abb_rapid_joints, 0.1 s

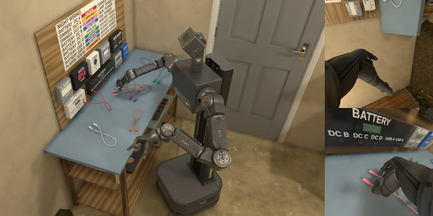R joints -45 55 29 110 19 -65 111, 339 -585 811, 38 2 -92, 1 -100 -2, 10, tips 14 24 90, 15 56 91, 5 36 62, -9 34 55, -18 33 50. L joints 27 58 -27 134 29 -64 -23, 521 238 1011, 71 41 -57, -50 87 0, 61, tips 13 11 103, 13 -89 104, 5 -37 62, -9 -33 56, -18 -33 51. Torso joints 709. Base. Camera 862 1162 2120, -36 -68 -64, -90 44 3
T_ROB_R: MoveAbsJ [-44.7,55.2,29.5,109.8,19.2,-64.8,111.0], vmax, fine, tool0;
T_ROB_R: g_MoveTo 9.8;
T_ROB_R: Set_thumb [14.1,23.6,90.4];
T_ROB_R: Set_index [14.6,55.7,91.2];
T_ROB_R: Set_middle [5.5,36.3,61.9];
T_ROB_R: Set_ring [-8.5,33.7,55.2];
T_ROB_R: Set_little [-18.0,32.5,49.8];
T_ROB_L: MoveAbsJ [26.9,57.9,-27.4,133.6,29.0,-63.7,-22.9], vmax, fine, tool0;
T_ROB_L: g_MoveTo 60.8;
T_ROB_L: Set_thumb [12.7,10.6,103.2];
T_ROB_L: Set_index [12.9,-88.9,103.9];
T_ROB_L: Set_middle [5.3,-36.7,62.4];
T_ROB_L: Set_ring [-8.6,-33.4,55.8];
T_ROB_L: Set_little [-18.1,-33.0,50.6];
Set_torso [709.4];
Set_base [0.0,0.0,0.0];

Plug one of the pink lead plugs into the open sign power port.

T_ROB_R: MoveAbsJ [-43.8,55.3,27.9,109.2,18.6,-65.3,111.6], vmax, fine, tool0;
T_ROB_R: Set_thumb [14.1,24.1,89.9];
T_ROB_R: Set_index [14.5,55.2,91.3];
T_ROB_R: Set_middle [5.5,36.7,61.6];
T_ROB_R: Set_ring [-8.5,34.5,55.2];
T_ROB_R: Set_little [-17.4,32.6,49.1];
T_ROB_L: Set_thumb [12.6,10.3,103.3];
T_ROB_L: Set_index [13.4,-89.1,104.2];
T_ROB_L: Set_middle [4.9,-36.4,63.1];
T_ROB_L: Set_ring [-8.6,-33.4,55.6];
T_ROB_L: Set_little [-17.6,-32.6,51.4];
